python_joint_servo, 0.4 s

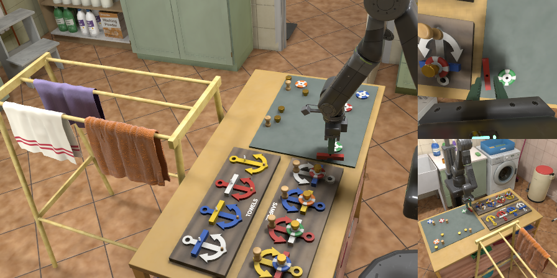R joints -1 41 112 1 27 -11, 424 -57 59, 0 0 -100, 21 -98 0, 27. Torso joints 538. Base. Camera 199 1127 1109, 39 -67 -64, -90 -41 -12
arm.servo_j([-0.020, 0.710, 1.959, 0.009, 0.473, -0.198])
arm.gripper.move(0.027)
torso.move(0.538)
base.move(0.000, 0.000, 0.000)

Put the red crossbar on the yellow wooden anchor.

arm.servo_j([-0.025, 0.712, 1.957, 0.006, 0.472, -0.193])
